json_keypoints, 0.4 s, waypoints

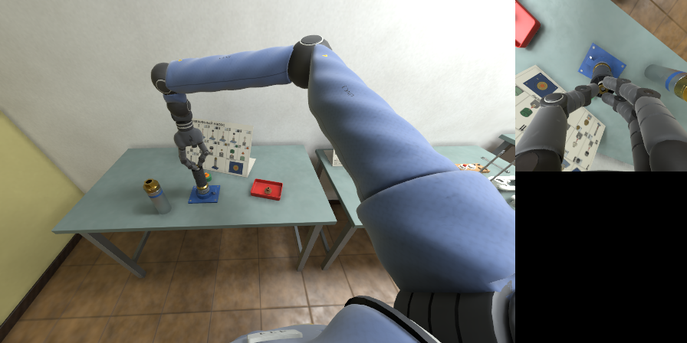R 808 73 213, 0 0 -100, -24 97 0, 4, tips 0 -15 177, 15 12 178, -15 12 178. Base. Head -16 41. Camera 139 -26 706, 72 -21 -66, -28 -96 0
{"arm": {"points": [808.9, 72.8, 333.4, 811.4, 61.0, 213.4, 805.6, 84.6, 213.4], "thumb": [0.0, -14.8, 176.9], "index": [15.2, 11.9, 177.7], "middle": [-15.2, 11.9, 178.0]}, "base": [0.0, 0.0, 0.000], "head": [-0.281, 0.716]}

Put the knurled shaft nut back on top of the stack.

{"arm": {"points": [806.2, 72.8, 332.0, 800.9, 63.7, 212.0, 810.3, 81.4, 212.0], "thumb": [0.0, -8.0, 173.6], "index": [15.2, 7.3, 175.4], "middle": [-15.2, 4.9, 175.4]}, "base": [-0.2, 0.2, 0.000], "head": [-0.278, 0.717]}
